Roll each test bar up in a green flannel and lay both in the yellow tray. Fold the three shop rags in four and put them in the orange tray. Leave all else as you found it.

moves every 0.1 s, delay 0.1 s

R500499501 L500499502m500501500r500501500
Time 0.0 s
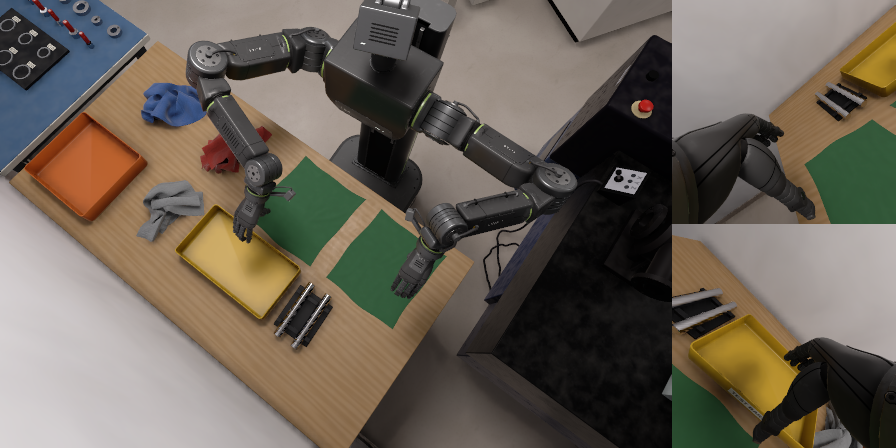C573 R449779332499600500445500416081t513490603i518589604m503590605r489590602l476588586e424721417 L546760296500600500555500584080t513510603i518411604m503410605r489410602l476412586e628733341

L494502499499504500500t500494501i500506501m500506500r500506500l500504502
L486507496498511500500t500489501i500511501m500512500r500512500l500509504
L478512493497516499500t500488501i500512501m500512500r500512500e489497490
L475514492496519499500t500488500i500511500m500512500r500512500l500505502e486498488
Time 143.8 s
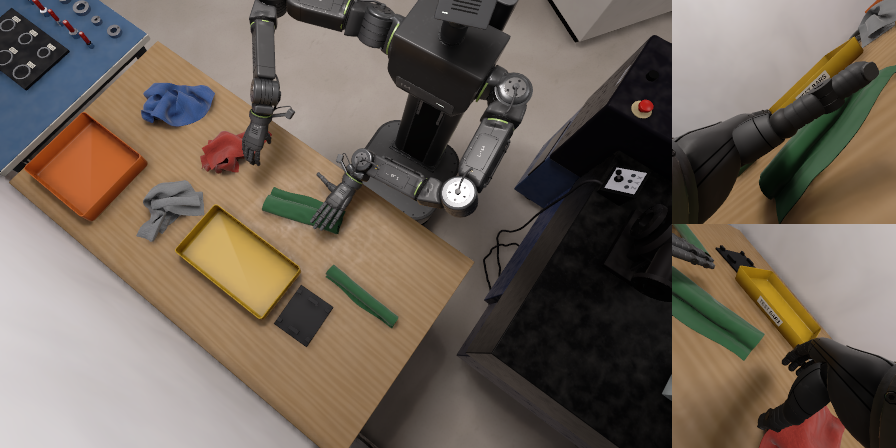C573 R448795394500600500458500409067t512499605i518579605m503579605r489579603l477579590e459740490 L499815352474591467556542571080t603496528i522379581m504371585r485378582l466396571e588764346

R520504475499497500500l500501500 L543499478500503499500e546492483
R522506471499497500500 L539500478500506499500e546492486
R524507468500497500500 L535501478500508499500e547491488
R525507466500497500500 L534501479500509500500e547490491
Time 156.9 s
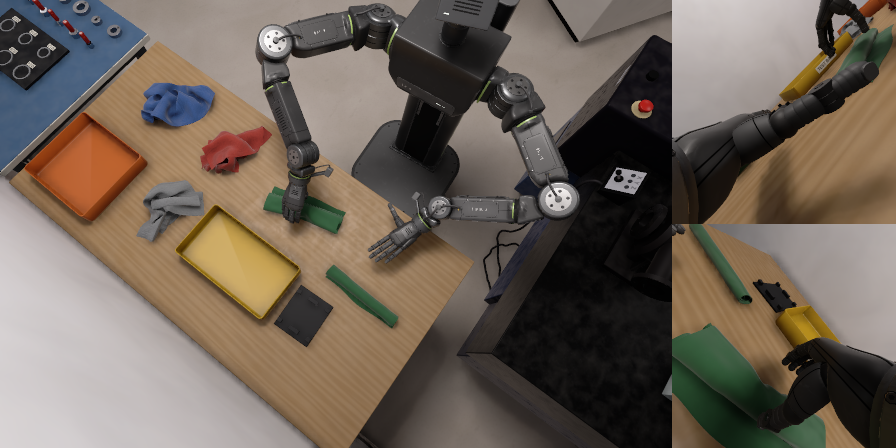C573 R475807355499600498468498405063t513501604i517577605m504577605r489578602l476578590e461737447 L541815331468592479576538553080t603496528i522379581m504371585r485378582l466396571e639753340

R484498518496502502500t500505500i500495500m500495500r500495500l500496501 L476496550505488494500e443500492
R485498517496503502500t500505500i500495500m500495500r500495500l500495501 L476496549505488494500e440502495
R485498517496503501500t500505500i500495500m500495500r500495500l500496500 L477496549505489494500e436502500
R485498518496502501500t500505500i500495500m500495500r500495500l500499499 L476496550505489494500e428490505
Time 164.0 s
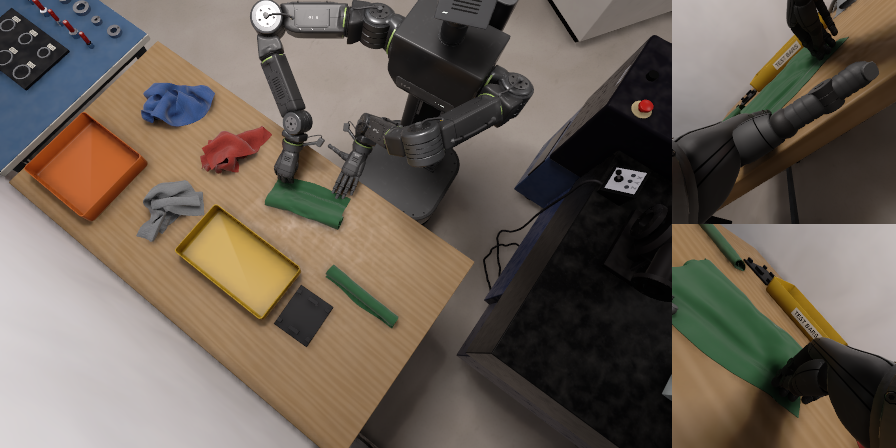C573 R467818382495599487463486408000t511546602i518541605m503537605r489538602l477540592e456748475 L512828387490598482546521586080t603496528i522379581m504371585r485378582l466396571e558737372

R505501509 L504500508e495496509
R506501512e501507512 L505500511e494495511
R506501513e501508513 L505500512e494495511
R506501513 L505500510e495497510
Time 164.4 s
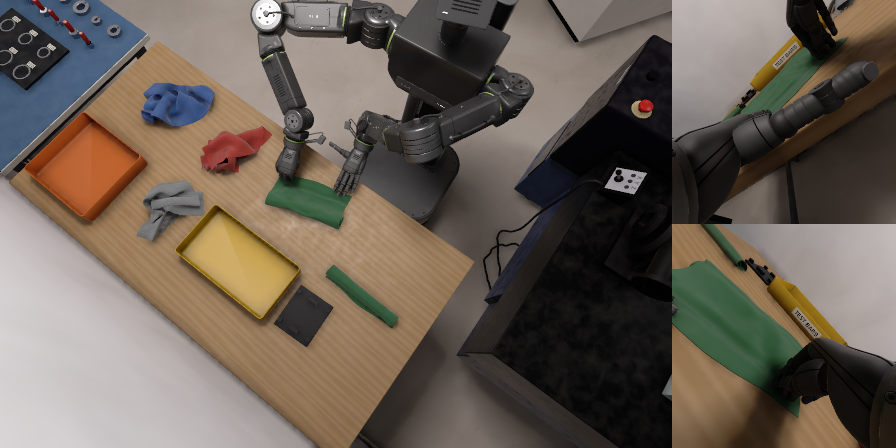C573 R468818384495599487463486408000t511546602i518541605m503538605r489538602l477540592e456748477 L513828390490598482546521586080t603496528i522379581m504371585r485378582l466396571e556736374

R506501512 L504500508e496497508
hold
R503501505 L502499502
hold
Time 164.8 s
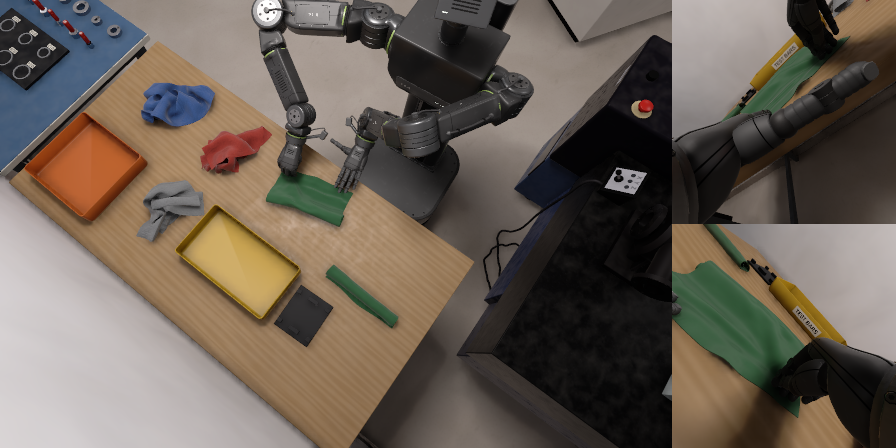C573 R469818388495599487463486408000t511546602i518541605m503537605r489538602l477540592e457750482 L514828392490598482546521586080t603496528i522379581m504370585r485378582l466396571e555735377

hold
R501501501
hold
hold
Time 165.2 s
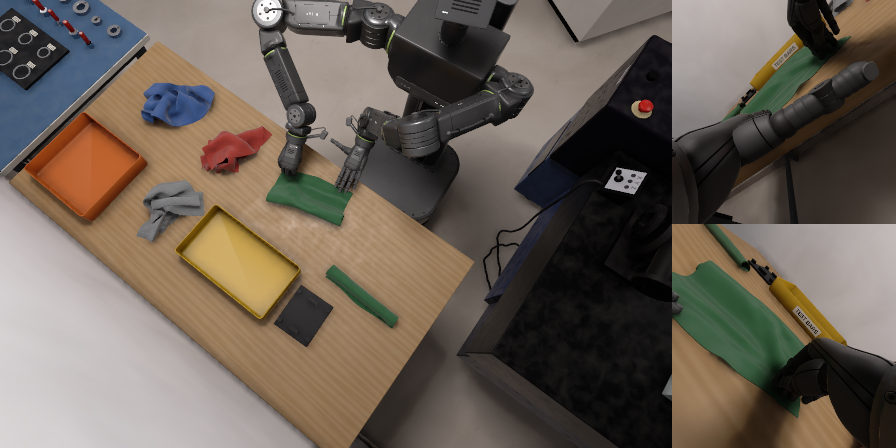C573 R469818388495599487463486408000t511546602i518541605m503537605r489538602l477540592e457750482 L514828392490598482546521586080t603496528i522379581m504371585r485378582l466396571e555735377

hold
L502500500
hold
hold
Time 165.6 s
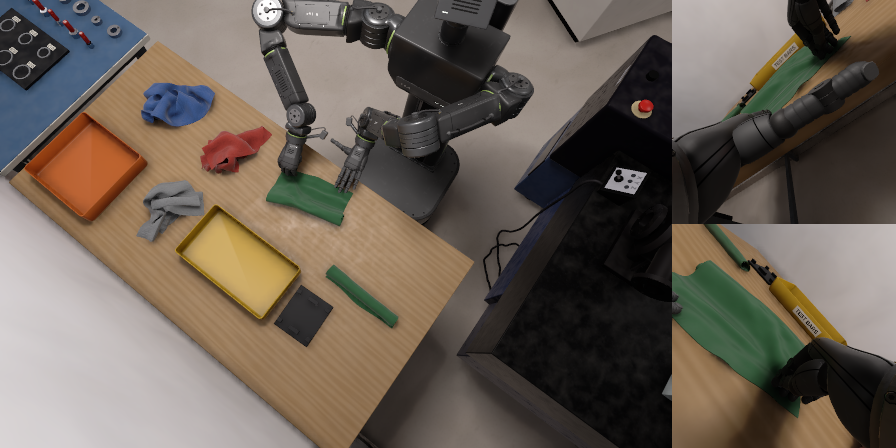C573 R469818388495599487463486408000t511546602i518541605m503537605r489538602l477540592e457750482 L514828392490598482546521586080t603496528i522379581m504370585r485378582l466396571e555735377

hold
hold
hold
hold
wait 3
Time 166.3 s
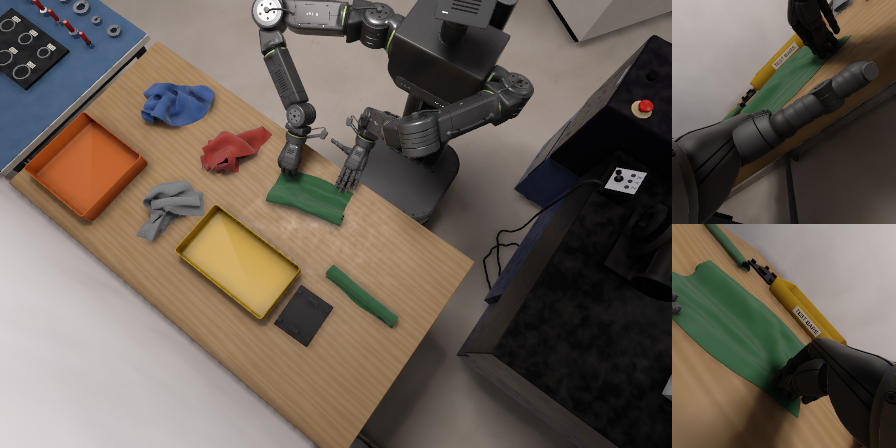C573 R469818388495599487463486408000t511546602i518541605m503537605r489538602l477540592e457750482 L514828392490598482546521586080t603496528i522379581m504370585r485378582l466396571e555735377

hold
hold
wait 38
R502501504
R504501507
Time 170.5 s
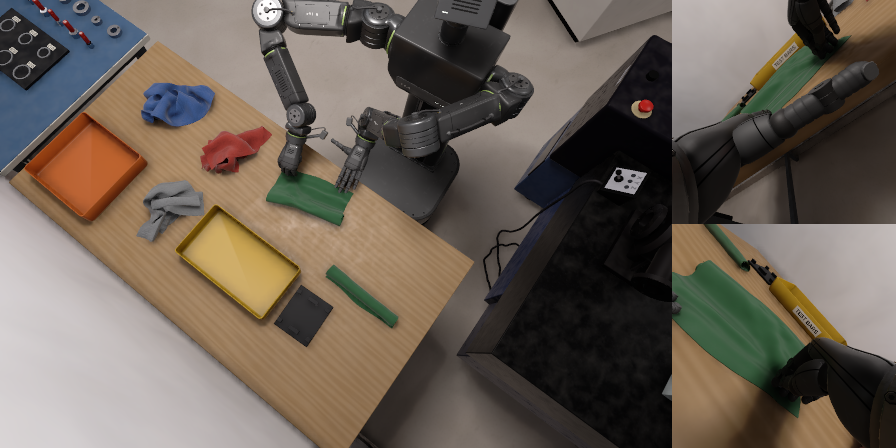C573 R469818388495599487463486408000t511546602i518541605m503537605r489538602l477540592e457750482 L514828392490598482546521586080t603496528i522379581m504370585r485378582l466396571e555735377

R505501510
R505501511
R505501511
R505501510
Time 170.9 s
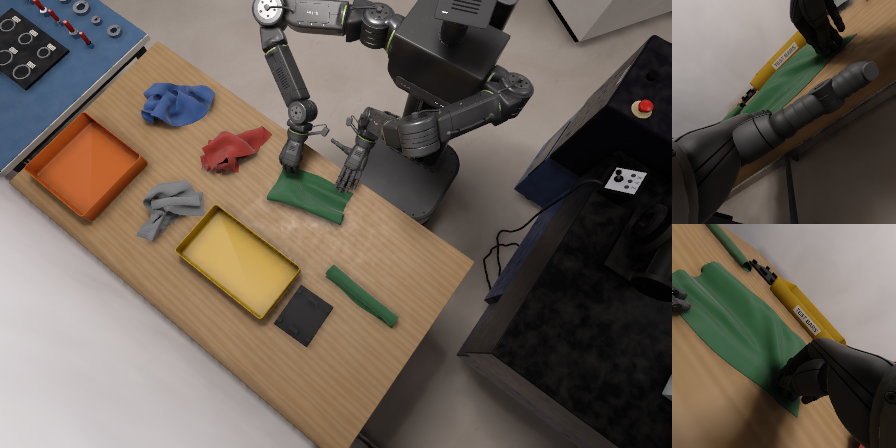C573 R470818391495599487463486408000t511546602i518541605m503537605r489538602l477540592e457751485 L514828392490598482546521586080t603496528i522379581m504370585r485378582l466396571e555735377

R504501507
hold
R502501502
hold
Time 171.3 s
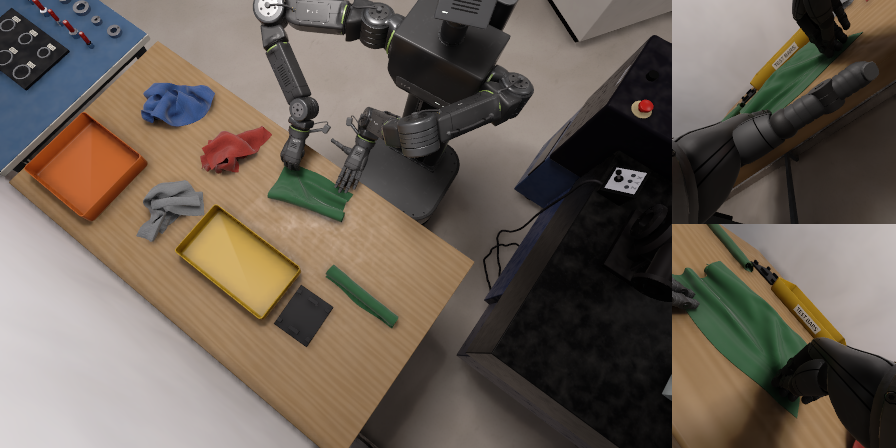C573 R471818393495599487463486408000t511546602i518541605m503537605r489538602l477540592e457751487 L514828392490598482546521586080t603496528i522379581m504370585r485378582l466396571e555735377

hold
hold
hold
hold
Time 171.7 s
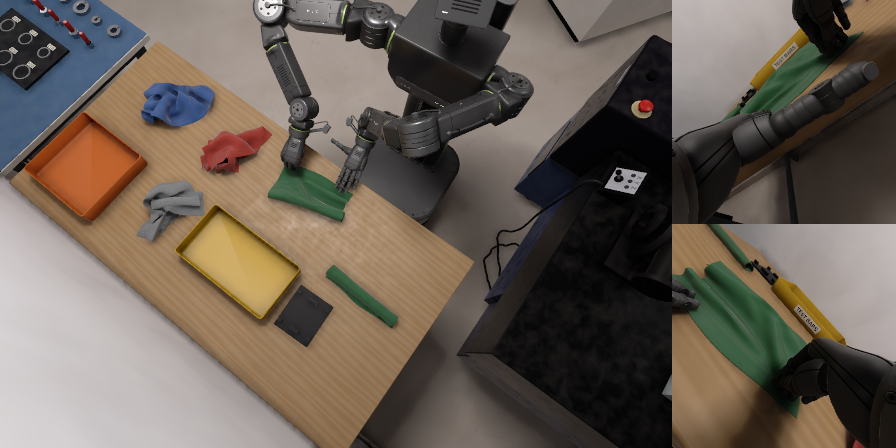C573 R471818393495599487463486408000t511546602i518541605m503537605r489538602l477540592e457751487 L514828392490598482546521586080t603496528i522379581m504370585r485378582l466396571e555735377

hold
hold
hold
hold
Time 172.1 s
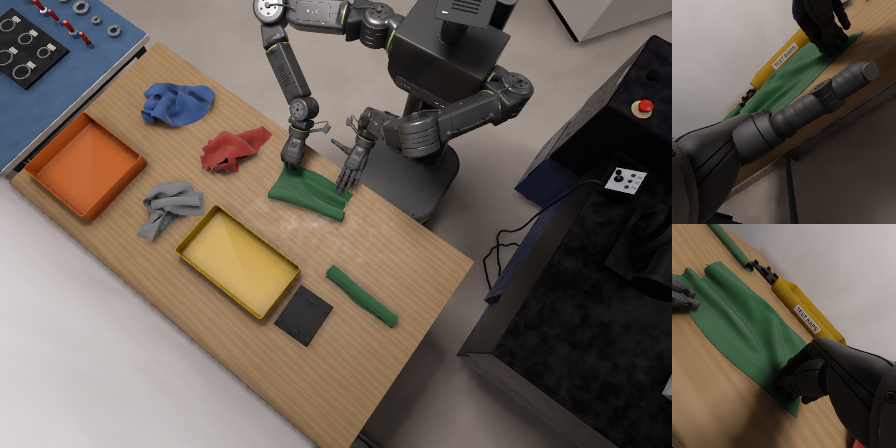C573 R471818393495599487463486408000t511546602i518541605m503537605r489538602l477540592e457751487 L514828392490598482546521586080t603496528i522379581m504370585r485378582l466396571e555735377

hold
hold
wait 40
R501491501t506528480i497480489m502490494 L500491497
R501482501t504514491i498491496m500501499r499508502l497507502 L499483494
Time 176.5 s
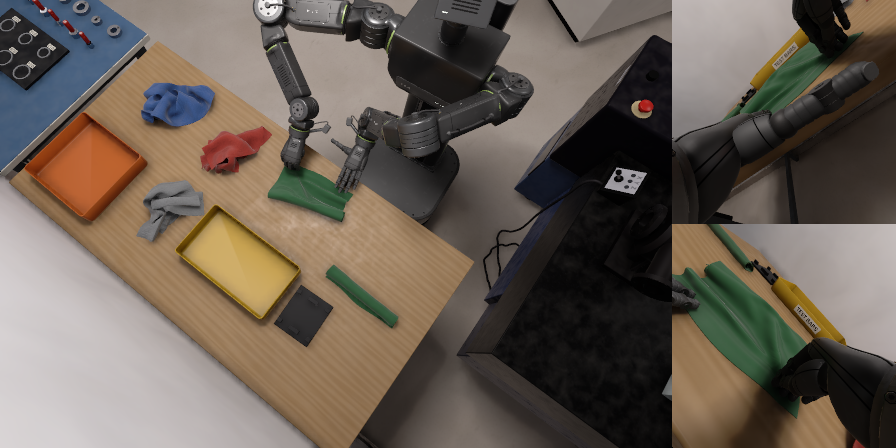C573 R471818393495599487463486408000t511546602i518541605m503537605r489538602l477540592e457751487 L514828392490598482546521586080t603496528i522379581m504370585r485378582l466396571e555735377

R501473501t502485502i500513502m499521503r498520502l497522503 L498476491
R500471501t502466503i501531501m500535501r499529500l501527501 L496476490
R489474504502500500500t502460504i501527500m499531501r500526499l502524498 L487482487499500500500e509496487
R476479508504500499500i499518499m502518498r502516498 L477489484498500501500e506508487
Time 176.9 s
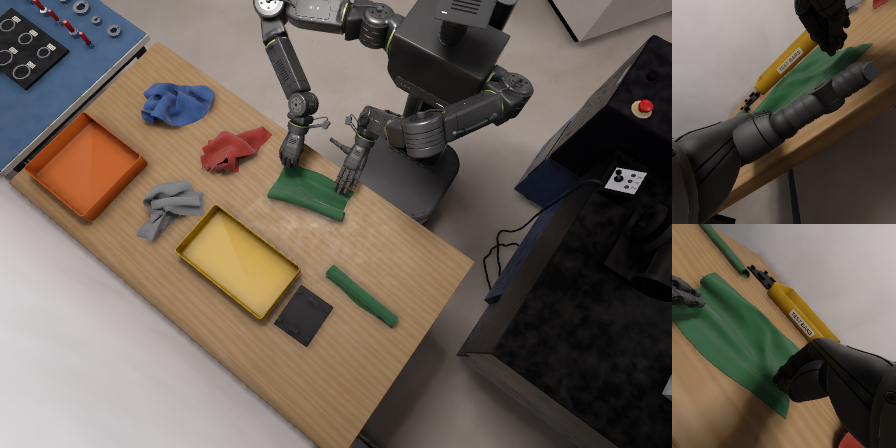C573 R471811393495599487463486408005t512536603i518552607m502554607r488556604l474560595e458749489 L513821390490598482546521586080t603497528i522379581m504371585r485378582l466396571e558730375

R467482510505499498500t500485499i499508498m501507498r501509499l501510497 L470495481e505518485
R464483511505499498500m501503499r501504499 L468497480498501502500e504520487
R464482512505499498500 L468497480e503521489
R464482512506499498500 L468497480498501502500e502523491
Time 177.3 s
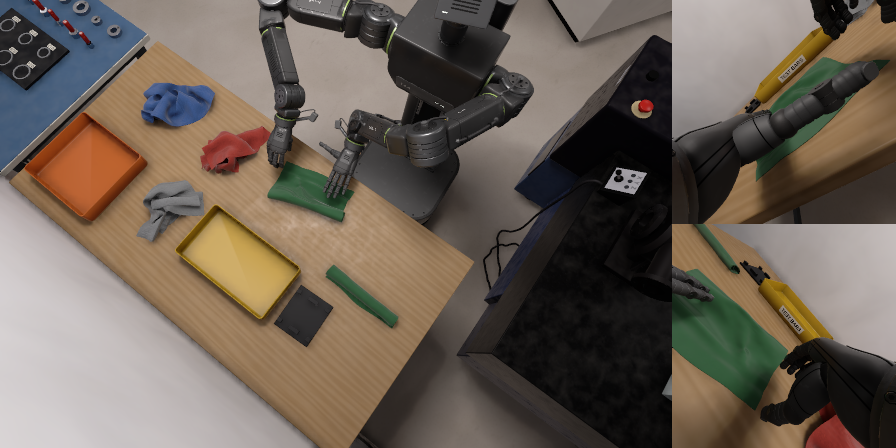C573 R461804396497600492463491408054t513506604i518572605m503573605r489574603l477571593e460747495 L504819383490597480546522586080t603497528i522379581m504371585r485378582l466396571e560734370

R464482512506499498500 L468497480498501502500e501527492
R464483511505499498500 L469498481498501502500e501526494
R467486508503499499500 L477501487497500502500e499521499
R470489505502498500500 L486505494497500503500e495514505
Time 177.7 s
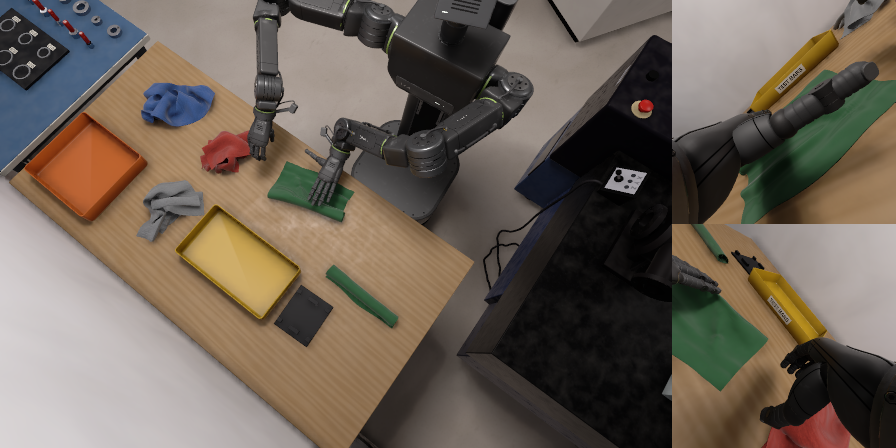C573 R446798401500600499464499407056t513505604i518573605m503574605r490574602l478572592e461746498 L491818376488597478547525585080t603497528i522379581m504371585r485378582l466396571e560743367

R473491503501498501500 L493507500496499503500
R474491502500497501500 L496508501496499503500
R474492501e498493492 L496508502496499503500
R477493500500498501500e498488491 L496508502
